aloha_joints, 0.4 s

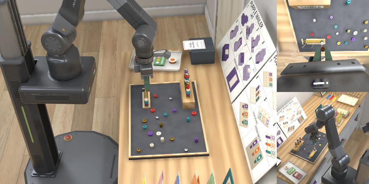R joints 11 33 105 0 41 -22, 434 -142 130, 0 0 -100, 18 -98 0, 12. Torso joints 488. Camera 597 -1517 1244, -11 76 -64, 99 9 -6
[0.199, 0.576, 1.841, 0.000, 0.720, -0.376, 0.11, 0.488]

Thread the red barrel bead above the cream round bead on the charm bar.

[0.192, 0.560, 1.862, 0.002, 0.719, -0.371, 0.00, 0.488]
